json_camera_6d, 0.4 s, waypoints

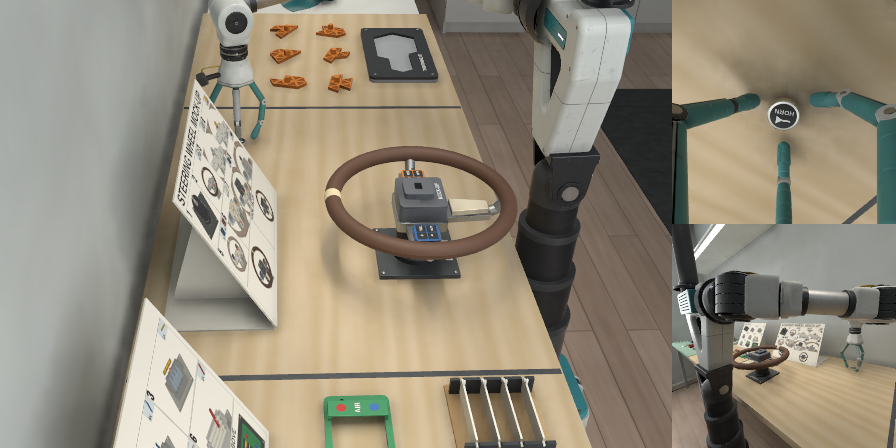R -222 -194 1894, -2 82 57, -11 -57 81, 61, tips 0 -35 200, 32 19 200, -33 19 200. Base. Camera 957, 2 -82 -58
{"arm": {"position": [-0.222, -0.194, 1.894], "rotation": [-0.993, 0.049, -0.106, -0.115, -0.573, 0.812], "gripper": 0.061, "thumb": [0.000, -0.035, 0.200], "index": [0.032, 0.019, 0.200], "middle": [-0.033, 0.019, 0.200]}, "base": [0.000, 0.000, 0.000]}

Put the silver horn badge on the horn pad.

{"arm": {"position": [-0.222, -0.191, 1.895], "rotation": [-0.993, 0.047, -0.107, -0.115, -0.572, 0.812], "gripper": 0.032, "thumb": [0.000, -0.021, 0.197], "index": [0.014, 0.009, 0.196], "middle": [-0.016, 0.010, 0.196]}, "base": [0.000, 0.000, 0.000]}
